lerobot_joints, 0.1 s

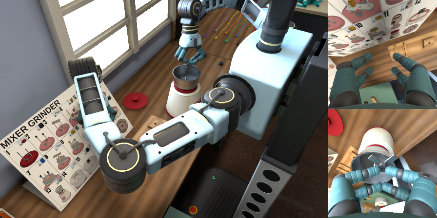R joints 100 42 -87 120 -66 88 28, 336 -73 231, -20 15 -97, -63 -78 0, 8, tips 19 -11 109, 19 13 109, -19 6 108, -19 -6 108. L joints 84 77 -75 110 -88 99 -70, 426 358 201, -1 0 -100, -23 -97 0, 43, tips 19 30 131, 19 -30 131, -19 -29 131, -19 30 131. Torso joints 668. Base. Camera -69 674 815, 42 -57 -70, -81 -58 0
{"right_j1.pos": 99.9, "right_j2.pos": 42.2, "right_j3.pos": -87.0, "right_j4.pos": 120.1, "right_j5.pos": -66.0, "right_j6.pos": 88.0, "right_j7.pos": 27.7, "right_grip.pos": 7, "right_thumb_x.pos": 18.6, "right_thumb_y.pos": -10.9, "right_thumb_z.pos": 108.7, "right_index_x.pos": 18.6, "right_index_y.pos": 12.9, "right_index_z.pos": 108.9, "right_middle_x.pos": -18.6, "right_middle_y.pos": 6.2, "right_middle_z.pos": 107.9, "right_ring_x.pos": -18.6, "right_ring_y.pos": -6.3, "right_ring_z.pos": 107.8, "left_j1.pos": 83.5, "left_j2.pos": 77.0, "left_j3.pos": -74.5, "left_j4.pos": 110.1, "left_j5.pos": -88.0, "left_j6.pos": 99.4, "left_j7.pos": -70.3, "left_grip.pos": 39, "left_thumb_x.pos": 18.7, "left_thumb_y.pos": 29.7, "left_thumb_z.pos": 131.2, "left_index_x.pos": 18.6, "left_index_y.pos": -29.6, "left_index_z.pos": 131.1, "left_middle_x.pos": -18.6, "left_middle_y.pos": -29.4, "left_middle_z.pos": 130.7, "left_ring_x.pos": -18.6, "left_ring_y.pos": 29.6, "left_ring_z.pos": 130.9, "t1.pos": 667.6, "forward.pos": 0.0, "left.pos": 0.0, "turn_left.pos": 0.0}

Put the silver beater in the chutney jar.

{"right_j1.pos": 99.1, "right_j2.pos": 35.2, "right_j3.pos": -87.9, "right_j4.pos": 119.5, "right_j5.pos": -67.5, "right_j6.pos": 84.5, "right_j7.pos": 32.7, "right_grip.pos": 0, "right_thumb_x.pos": 18.6, "right_thumb_y.pos": -7.4, "right_thumb_z.pos": 106.6, "right_index_x.pos": 18.6, "right_index_y.pos": 7.6, "right_index_z.pos": 105.5, "right_middle_x.pos": -18.6, "right_middle_y.pos": 3.4, "right_middle_z.pos": 106.0, "right_ring_x.pos": -18.6, "right_ring_y.pos": -3.8, "right_ring_z.pos": 106.0, "left_j1.pos": 83.5, "left_j2.pos": 77.0, "left_j3.pos": -74.5, "left_j4.pos": 110.1, "left_j5.pos": -88.0, "left_j6.pos": 99.5, "left_j7.pos": -70.3, "left_grip.pos": 39, "left_thumb_x.pos": 18.7, "left_thumb_y.pos": 29.9, "left_thumb_z.pos": 131.2, "left_index_x.pos": 18.6, "left_index_y.pos": -29.9, "left_index_z.pos": 131.1, "left_middle_x.pos": -18.6, "left_middle_y.pos": -28.9, "left_middle_z.pos": 130.7, "left_ring_x.pos": -18.6, "left_ring_y.pos": 29.8, "left_ring_z.pos": 130.9, "t1.pos": 667.2, "forward.pos": -0.1, "left.pos": -0.1, "turn_left.pos": 0.0}
